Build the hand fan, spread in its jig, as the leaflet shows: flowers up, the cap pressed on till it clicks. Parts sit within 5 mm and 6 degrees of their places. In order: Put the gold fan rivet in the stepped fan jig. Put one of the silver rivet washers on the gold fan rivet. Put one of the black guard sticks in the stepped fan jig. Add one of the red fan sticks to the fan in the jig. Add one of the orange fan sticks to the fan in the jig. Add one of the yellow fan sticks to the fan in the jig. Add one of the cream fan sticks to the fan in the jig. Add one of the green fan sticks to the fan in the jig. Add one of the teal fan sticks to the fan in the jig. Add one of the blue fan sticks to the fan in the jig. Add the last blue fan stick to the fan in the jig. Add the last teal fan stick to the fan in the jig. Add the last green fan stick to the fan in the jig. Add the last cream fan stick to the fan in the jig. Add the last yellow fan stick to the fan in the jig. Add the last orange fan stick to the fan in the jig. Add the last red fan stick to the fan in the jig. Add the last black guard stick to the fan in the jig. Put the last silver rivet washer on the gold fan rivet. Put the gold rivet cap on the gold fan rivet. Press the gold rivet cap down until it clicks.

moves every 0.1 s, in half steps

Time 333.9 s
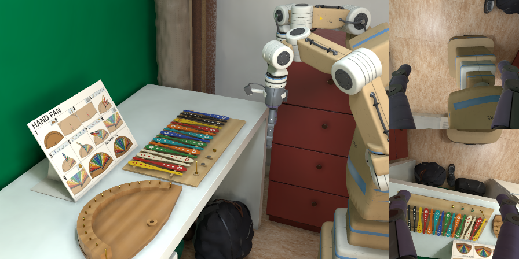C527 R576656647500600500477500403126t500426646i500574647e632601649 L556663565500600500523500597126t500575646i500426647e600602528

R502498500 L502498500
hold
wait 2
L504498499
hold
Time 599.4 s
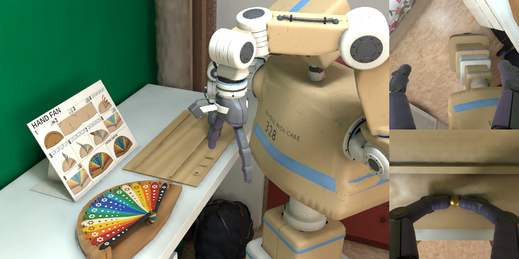C527 R520735682500600500543500590010t500487630i500514631e561629674 L518626464500600500456500590126t500575646i500426647e579563468

Rt500503498i500492496
Rt500506495i500487492
Rt500508495i500487492
Rt500509495i500487493
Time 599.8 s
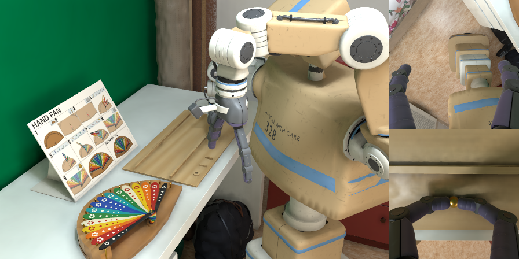C527 R520735682500600500543500590007t500487629i500511629e561629674 L518626464500600500456500590126t500575646i500426647e579563468

hold
R502494500
R502490500
R499480492
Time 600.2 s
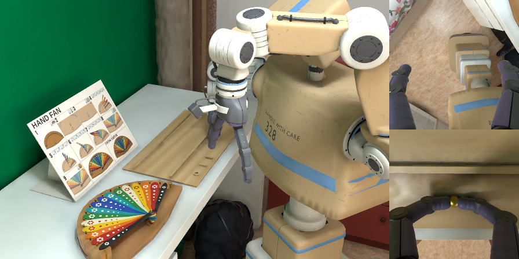C527 R520734682500600500543500590007t500488629i500512630e561628674 L518626464500600500456500590126t500575646i500426647e579563468

R496468479
R489460459e502490498
R479454435
R470456414
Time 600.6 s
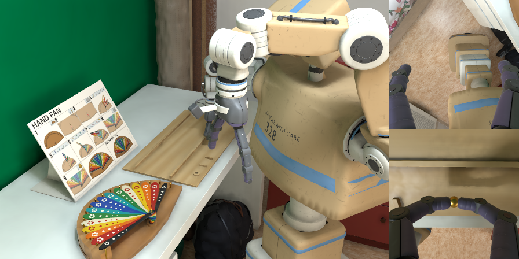C527 R516726672499600501543499590007t500488629i500512630e561625674 L518626464500600500456500590126t500575646i500426647e579564468

R463466396
R455476385
R451486384e397518507
R445492385
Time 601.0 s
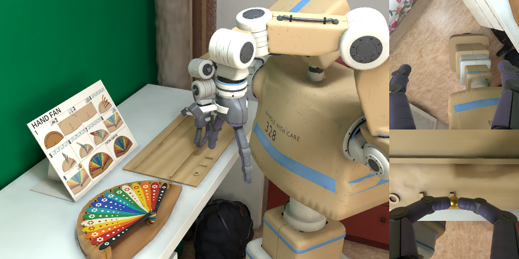C527 R506722648499600501543499590007t500488629i500512630e546626675 L518626464500600500456500590126t500575646i500426647e579564468

R440494390
R443492387498502498500
R447488385
R454486380
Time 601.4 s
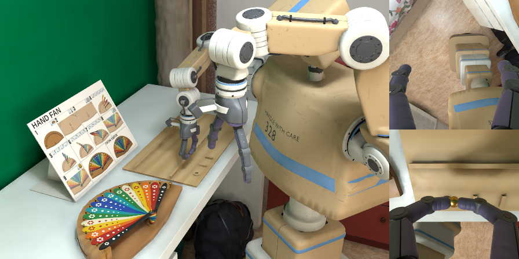C527 R493720623501600501543499590007t500488629i500512630e516631669 L518626464500600500456500590126t500575646i500426647e580564468

R464484378
R473484374e375514401
R478486370e384494384
R475490374e399472371
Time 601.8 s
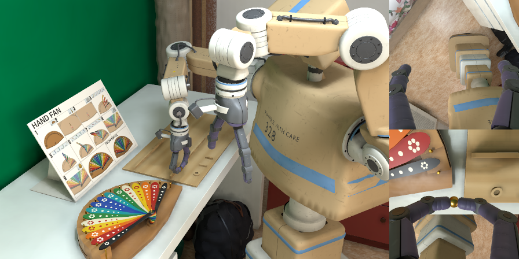C527 R487718596500600501543499590007t500488629i500512630e489633648 L518626464500600500456500590126t500575646i500426647e580564468

R471494375e418458366
R466496378e442452368
R460496379e459468375
R459498383e473486384
